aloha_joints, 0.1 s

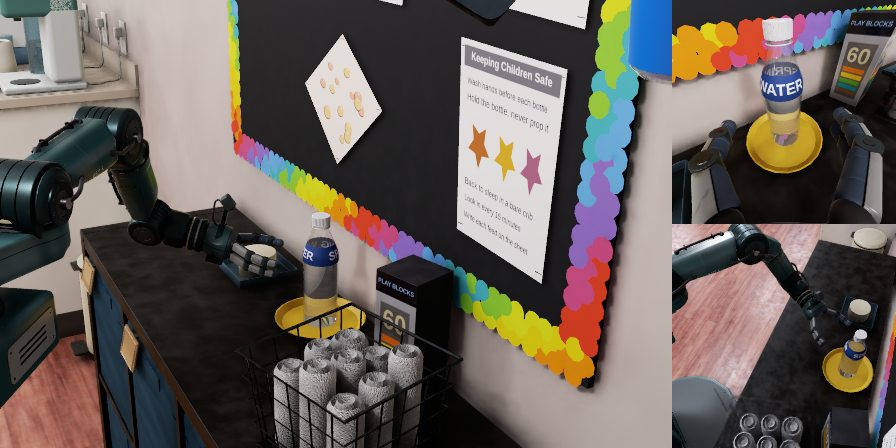R joints 23 -19 76 78 -92 72 -116, 575 -300 137, 9 -96 -26, -100 -9 0, 98, tips 0 -57 122, 10 56 123, -10 56 123. Torso joints 718. Camera -707 -556 709, 93 10 -36, 12 -99 1
[0.402, -0.326, 1.333, 1.360, -1.607, 1.263, -2.028, 0.93, 0.000, -0.057, 0.122, 0.010, 0.056, 0.123, -0.010, 0.056, 0.123, 0.718]

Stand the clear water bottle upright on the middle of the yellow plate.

[0.389, -0.333, 1.321, 1.375, -1.587, 1.273, -2.027, 0.93, 0.000, -0.057, 0.122, 0.010, 0.056, 0.123, -0.010, 0.056, 0.123, 0.718]
